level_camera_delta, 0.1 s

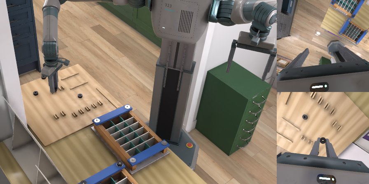R -363 1335 1563, 0 100 0, -38 0 -92, 24. L 485 866 1171, 0 100 0, -96 0 28, 128. Base. Camera 2320, 5 65 76, 100 -7 0

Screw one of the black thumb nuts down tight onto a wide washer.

R566495435500478500476 L501500500500500500500 B500500500
